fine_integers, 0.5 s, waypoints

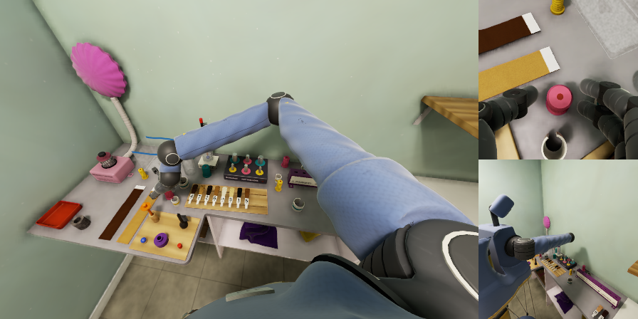R 709 170 86, 50 31 -81, 54 -84 1, 51, tips 0 -37 176, 15 36 178, -15 36 178. Head -19 44. Camera 135 -30 756, 68 -23 -70, -33 -95 0
70861,16958,8605,-27253,-8070,-8902,5067,0,-3702,17650,1517,3615,17784,-1517,3615,17784,-3326,7697

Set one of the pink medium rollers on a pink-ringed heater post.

70897,16877,6253,-27241,-8060,-8904,3364,0,-2726,17646,1517,2792,17779,-1517,2791,17779,-3321,7695
